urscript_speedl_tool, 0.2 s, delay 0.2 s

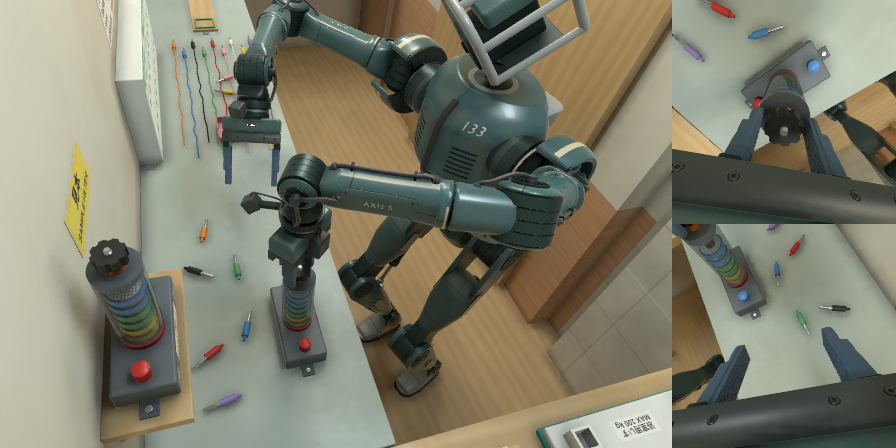R -113 654 692, 1 80 -60, -100 0 -3, 80. L -5 658 476, 0 100 -1, 53 0 85, 45. Base. Camera 856, 7 74 66, 100 -9 0

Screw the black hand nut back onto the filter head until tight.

speedl(in_tool([0.000, 0.000, 0.000, 0.00, 0.00, 0.00]), a=5) # right
rq_move(70) # right
speedl(in_tool([0.000, 0.000, 0.000, 0.00, 0.00, -0.01]), a=5) # left
rq_move(241) # left
set_base([0.000, 0.000, 0.00])
